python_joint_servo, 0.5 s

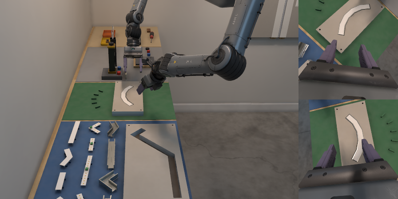R joints 46 71 -103 102 -13 10 -145, 329 -272 138, 19 62 -76, 96 -29 1, 70. L joints 32 32 -85 100 -22 -28 -137, 335 -49 137, 20 -61 -77, -95 -31 0, 60. Torso joints 728. Base. Camera 771 1261 845, -29 -83 -48, -95 32 2
right.servo_j([0.794, 1.231, -1.796, 1.776, -0.220, 0.167, -2.533])
right.gripper.move(0.070)
left.servo_j([0.566, 0.552, -1.484, 1.742, -0.377, -0.488, -2.391])
left.gripper.move(0.060)
torso.move(0.728)
base.move(0.000, 0.000, 0.000)

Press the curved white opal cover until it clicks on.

right.servo_j([0.769, 1.275, -1.808, 1.792, -0.195, 0.188, -2.563])
left.servo_j([0.566, 0.552, -1.484, 1.742, -0.376, -0.489, -2.392])
